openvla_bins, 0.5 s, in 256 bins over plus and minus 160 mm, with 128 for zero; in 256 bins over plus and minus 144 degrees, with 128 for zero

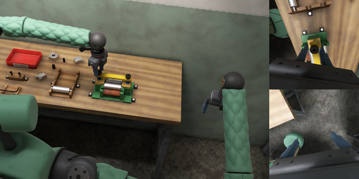R 370 107 1247, -6 65 76, 97 23 -12, 110. L -191 -98 1492, -6 65 76, 50 -64 59, 40. Base. Camera 1228, 6 -65 -76

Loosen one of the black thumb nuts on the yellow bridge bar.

128 128 128 128 128 128 255 128 128 128 126 154 158 94 128 128 128
